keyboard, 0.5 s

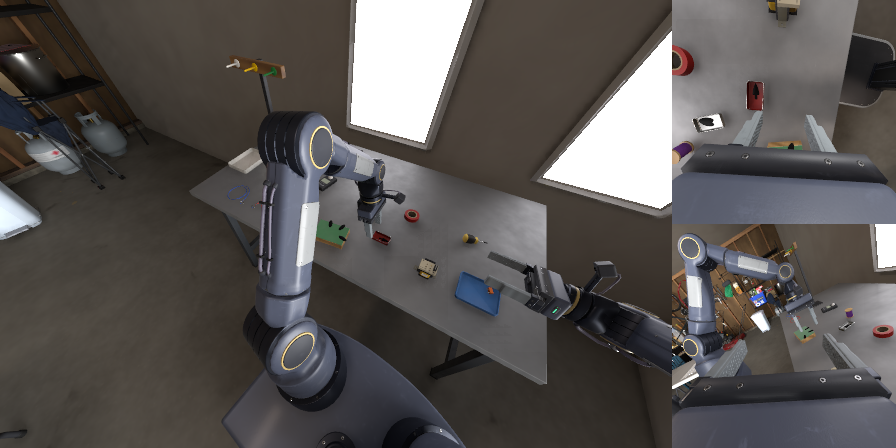R 356 454 248, -81 7 59, 57 36 74, 110. L 129 598 484, 17 98 -10, -52 0 -85, 60. Camera 736, 0 77 64, 100 0 0

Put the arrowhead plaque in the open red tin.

L> a1 r1 s1
